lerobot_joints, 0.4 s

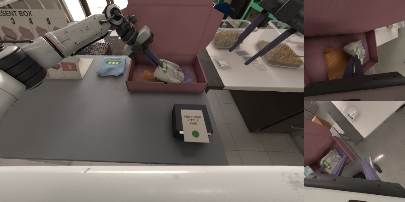R joints 100 60 -73 94 -82 101 -90, 496 -314 1003, 19 14 -97, -77 -59 -24, 60. L joints 83 18 -77 61 -71 67 33, 593 -37 886, 3 -66 -75, -9 -75 65, 6. Torso joints 263. Base. Head 0 55. Camera 142 0 1221, 57 0 -82, 0 -100 0
{"right_j1.pos": 100.0, "right_j2.pos": 59.6, "right_j3.pos": -72.8, "right_j4.pos": 94.4, "right_j5.pos": -82.4, "right_j6.pos": 101.4, "right_j7.pos": -90.4, "right_grip.pos": 47, "left_j1.pos": 82.8, "left_j2.pos": 17.9, "left_j3.pos": -77.2, "left_j4.pos": 61.3, "left_j5.pos": -70.9, "left_j6.pos": 67.4, "left_j7.pos": 33.2, "left_grip.pos": 5, "t1.pos": 263.4, "forward.pos": 0.0, "left.pos": 0.0, "turn_left.pos": 0.0, "pan.pos": 0.0, "tilt.pos": 55.0}

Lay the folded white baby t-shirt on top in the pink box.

{"right_j1.pos": 100.0, "right_j2.pos": 59.6, "right_j3.pos": -72.8, "right_j4.pos": 94.4, "right_j5.pos": -82.4, "right_j6.pos": 101.4, "right_j7.pos": -90.4, "right_grip.pos": 47, "left_j1.pos": 80.8, "left_j2.pos": 19.3, "left_j3.pos": -76.9, "left_j4.pos": 61.3, "left_j5.pos": -70.4, "left_j6.pos": 67.0, "left_j7.pos": 31.1, "left_grip.pos": 4, "t1.pos": 263.4, "forward.pos": -0.1, "left.pos": 0.0, "turn_left.pos": 0.0, "pan.pos": 0.0, "tilt.pos": 55.0}
